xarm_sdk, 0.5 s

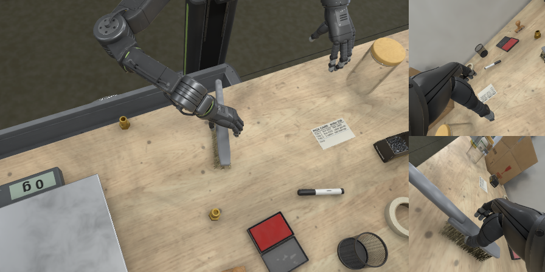R 532 -267 970, 10 3 -99, 34 94 6, 49, tips 13 9 104, 18 70 105, 4 70 105, -10 71 102, -23 72 92. L 523 -21 1185, 0 0 -100, -100 0 0, 81, tips 13 10 103, 18 -89 104, 3 -89 105, -11 -90 102, -24 -88 86. Camera 879 -550 1779, -38 24 -89, 40 91 8
right.set_servo_cartesian([532.2, -266.8, 969.7, 176.3, 4.8, 159.6])
right.set_gripper_position(513)
right.move_thumb(12.7, 8.7, 104.4)
right.move_index(17.6, 69.7, 105.1)
right.move_middle(3.5, 70.2, 105.3)
right.move_ring(-10.3, 70.6, 102.2)
right.move_little(-22.9, 71.9, 91.5)
left.set_servo_cartesian([522.7, -20.7, 1184.9, 179.9, 0.1, -89.9])
left.set_gripper_position(850)
left.move_thumb(12.6, 10.3, 103.3)
left.move_index(17.8, -89.0, 104.3)
left.move_middle(3.3, -89.5, 105.3)
left.move_ring(-10.6, -90.1, 102.1)
left.move_little(-23.7, -87.8, 85.8)

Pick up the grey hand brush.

right.set_servo_cartesian([531.9, -266.3, 954.9, 176.3, 4.8, 159.5])
right.set_gripper_position(516)
right.move_thumb(12.8, 8.3, 104.4)
right.move_index(17.5, 69.9, 105.1)
right.move_middle(3.5, 70.9, 105.3)
right.move_ring(-10.4, 70.4, 102.2)
left.set_servo_cartesian([522.5, -20.6, 1185.0, 180.0, 0.0, -89.9])
